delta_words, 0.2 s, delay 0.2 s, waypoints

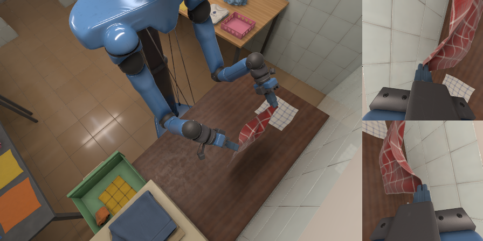R 167 794 236, 83 54 -17, 43 -79 -44, 2. L 372 793 438, 45 61 -65, -43 79 44, 2. Base. Camera 1232, -8 90 42, 100 8 0

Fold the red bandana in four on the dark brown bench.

R right 0 tipaway 0 close 2 L near 1 tipaway 0 close 1 B490487535
